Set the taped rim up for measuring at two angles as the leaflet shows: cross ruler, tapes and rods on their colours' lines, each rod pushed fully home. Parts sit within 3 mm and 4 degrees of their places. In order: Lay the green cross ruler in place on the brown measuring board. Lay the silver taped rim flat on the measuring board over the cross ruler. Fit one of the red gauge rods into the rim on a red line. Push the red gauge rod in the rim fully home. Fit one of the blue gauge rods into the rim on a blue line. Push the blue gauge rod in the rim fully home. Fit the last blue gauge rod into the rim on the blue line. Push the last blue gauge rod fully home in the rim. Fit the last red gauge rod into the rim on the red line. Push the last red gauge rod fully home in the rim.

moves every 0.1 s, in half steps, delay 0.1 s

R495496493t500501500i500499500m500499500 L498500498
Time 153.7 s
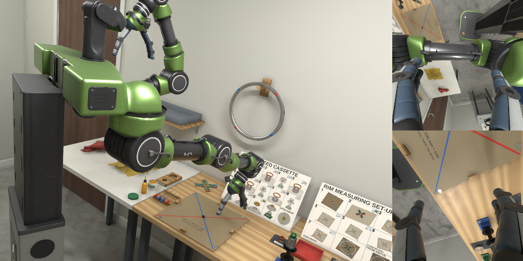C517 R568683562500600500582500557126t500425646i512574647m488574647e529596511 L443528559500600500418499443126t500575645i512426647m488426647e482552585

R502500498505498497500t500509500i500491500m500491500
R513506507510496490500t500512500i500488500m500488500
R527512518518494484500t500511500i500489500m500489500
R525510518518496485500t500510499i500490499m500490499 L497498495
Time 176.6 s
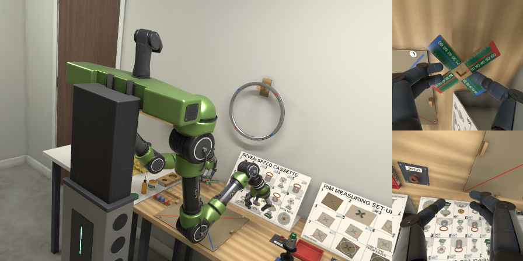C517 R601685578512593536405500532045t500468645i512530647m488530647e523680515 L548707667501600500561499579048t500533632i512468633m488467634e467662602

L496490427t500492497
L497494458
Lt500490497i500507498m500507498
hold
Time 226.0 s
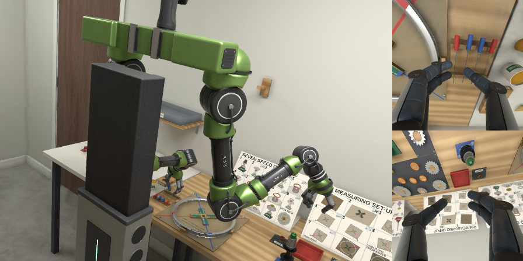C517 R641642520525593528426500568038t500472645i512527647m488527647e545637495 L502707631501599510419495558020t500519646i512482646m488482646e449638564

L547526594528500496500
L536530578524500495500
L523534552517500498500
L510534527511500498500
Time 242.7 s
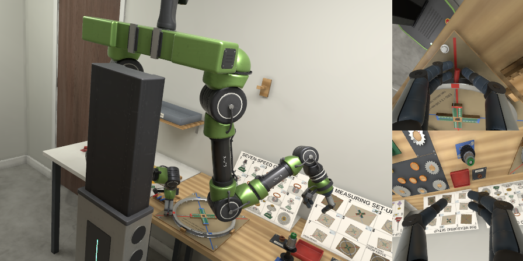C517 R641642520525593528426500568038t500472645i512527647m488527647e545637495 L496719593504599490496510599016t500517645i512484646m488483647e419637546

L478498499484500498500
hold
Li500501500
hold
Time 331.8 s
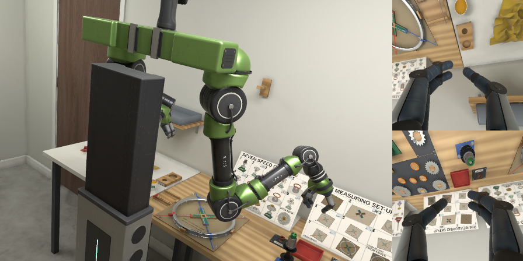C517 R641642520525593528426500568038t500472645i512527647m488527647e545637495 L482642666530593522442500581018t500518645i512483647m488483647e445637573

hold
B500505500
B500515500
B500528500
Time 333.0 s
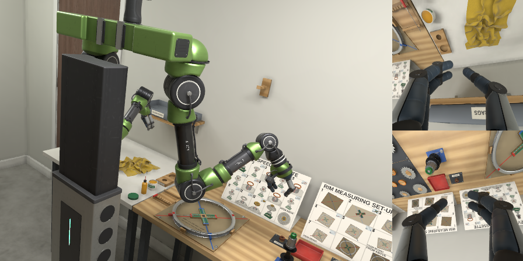C517 R605642547525593528426500567038t500472645i512527647m488527647e506637524 L446642692530593522442500581018t500518645i512483647m488483647e406637601

B500557500
B500550500
B500541500
B500531500
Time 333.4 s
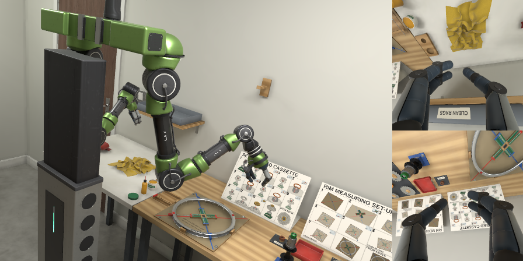C517 R585641561525593527426500567038t500472645i512527647m488527647e489637536 L426643706531593522442500581018t500518645i512483647m488483647e389637614

B499519501
B500508500
hold
hold
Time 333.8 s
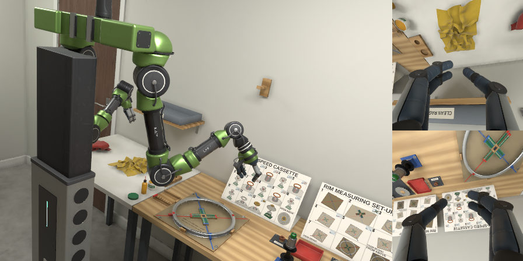C517 R580642565525593528426500567038t500472645i512527647m488527647e485637539 L421642710531593522442500581018t500518645i512483647m488483647e385637617

L500498498
hold
hold
R477506511498500500500t500505500i500495500m500495500 L494500501
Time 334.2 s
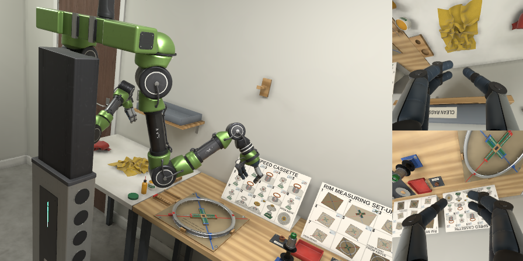C517 R581642565525593528426500567038t500472645i512527647m488527647e485637539 L422642710530593522442500581018t500518645i512483647m488483647e385637617

R460520522498498502500
R434538541495498505500t500505500i500495500m500495500
R412552556494496507500t500505500i500495500m500495500
R392562570492496508500t500501500i500499500m500499500
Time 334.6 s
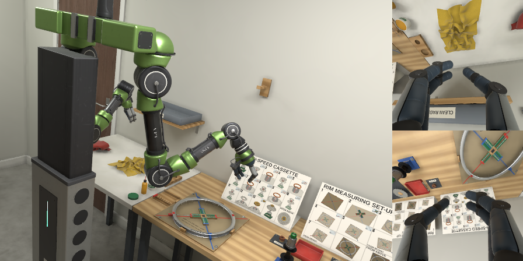C517 R574646569524594526426500567028t500477645i512522647m488522647e477638538 L422642710530593522442500581018t500518645i512483647m488483647e385637617

R380570578490496508500t500505499i500496499m500496499
R373572580490496508500t500502500i500498500m500497500
R373574580490496508500t500505499i500496499m500496499
R373576580492496510500t500510497i500492498m500492498
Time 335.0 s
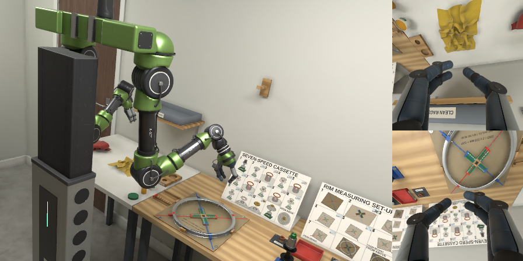C517 R553658583519596521424501565021t500481645i512519646m488519646e466639534 L422642710530593522442500581018t500518645i512483647m488483647e385637617

R375576581492496510500t500502500i500498500m500498500
R375576581492496510500t500497501i500502501m500501501
R373574580490496510500
R373574582490496510500
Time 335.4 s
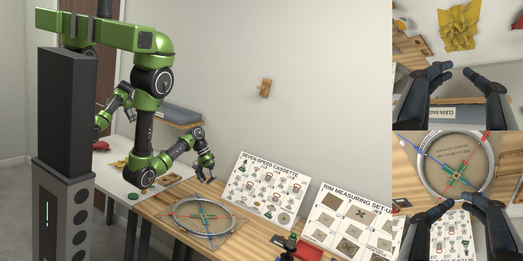C517 R532671598514598515423501564016t500483645i512516646m488516646e464639531 L422642710530593522442500581018t500518645i512483647m488483647e385637617

R373574582492494510500
R373576582493494513500m500501500
R373574582493494515500
R373574582494496517500
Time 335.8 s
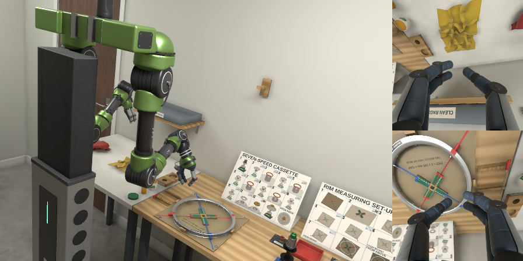C517 R510685612508599510421501561020t500481645i512518647m488518647e467639536 L422642710530593522442500581018t500518645i512483647m488483647e385637617

R375572583496496518500
R382570580497496516500
R391564574493496513500
R411552560491498504500
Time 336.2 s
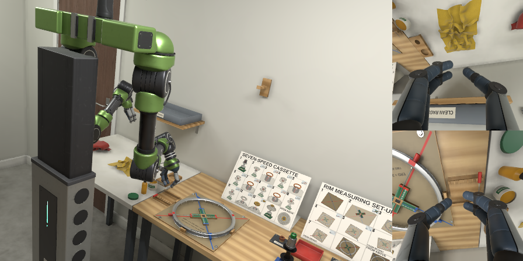C517 R489698626500600506420497559020t500481645i512518647m488518647e467638549 L422642710530593522442500581018t500518645i512483647m488483647e385637617

R431538544490498500500
R459520526493498496500
R481508510
hold
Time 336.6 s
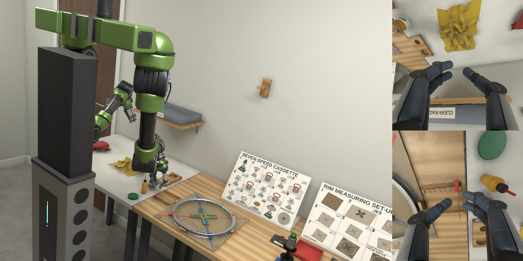C517 R478704634501600500419501558020t500481645i512518647m488518647e465636558 L421642710530593522442500581018t500518645i512483647m488483647e385637617

hold
hold
hold
hold
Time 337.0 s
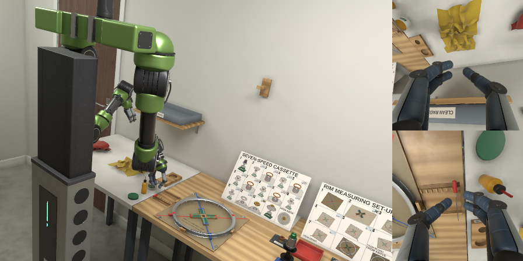C517 R478704634501600500419500558020t500481645i512518647m488518647e465636558 L421642710530593522442500581018t500518645i512483647m488483647e385637617

hold
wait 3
R503500497
hold
hold
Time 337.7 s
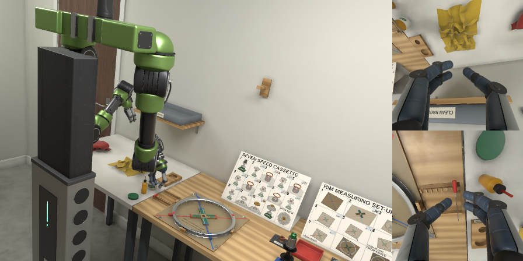C517 R478704634501600500419500558020t500481645i512518647m488518647e465636558 L421642710530593522442500581018t500518645i512483647m488483647e385637617

hold
R512500509503500497500
R528504523504500493500
R549510546507502485500
R564514561511502480500
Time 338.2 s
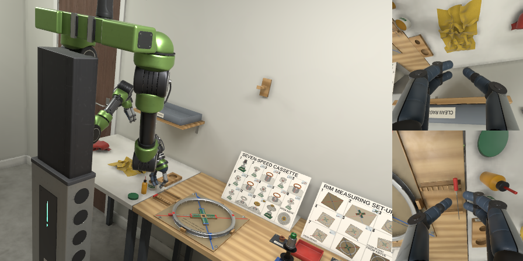C517 R482705637504600502419502558020t500481645i512518647m488518647e466635561 L421642710530593522442500581018t500518645i512483647m488483647e385637617

R578518575514502474500
R583522578514500472500
R576528572514500474500
R563532559511500478500
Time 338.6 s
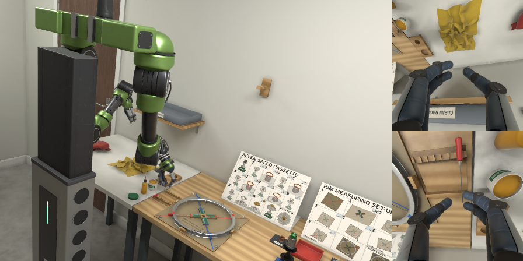C517 R494708649517598508420509559020t500481645i512518647m488518647e467630574 L422642710530593522442500581018t500518645i512483647m488483647e385637617

R541534538509500486500
R524532520506500491500
R508524502
R498516491
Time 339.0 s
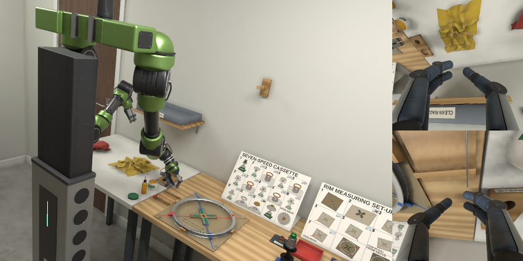C517 R502714656525596512421513560020t500481645i512518647m488518647e469626582 L421642710530593522442500581018t500518645i512483647m488483647e385637617

R490508481
R487504477
R485500476
R486498479
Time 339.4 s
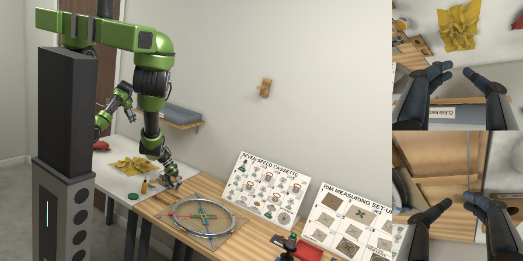C517 R500716653526596513421513560020t500481645i512518647m488518647e468628578 L421642710530593522442500581018t500518645i512483647m488483647e385637617

R488494481
R491488486
R491478486500500502500
R486472480499500504500
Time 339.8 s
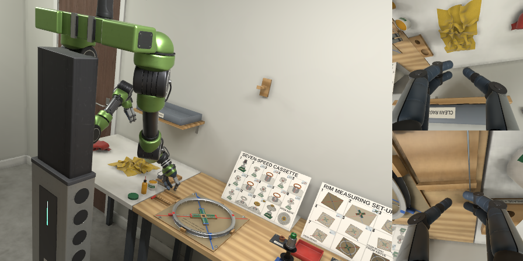C517 R498715651526596513421513560020t500481645i512518647m488518647e467630574 L421642710530593522442500581018t500518645i512483647m488483647e385637617

R471470465496500509500
R455476445493500513500
R436486426489500520500
R425496414488500524500
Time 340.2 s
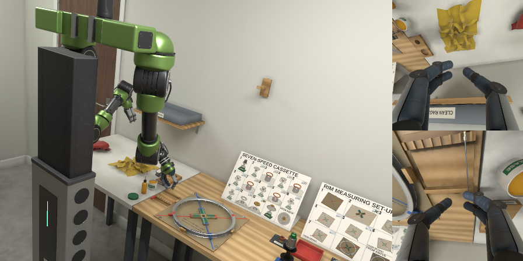C517 R491710643519598509420510560020t500481645i512518647m488518647e466634565 L421642710530593522442500581018t500518645i512483647m488483647e385637617

R420502410486500528500
R425504414486500526500
R438504431489500522500
R454504447492500517500
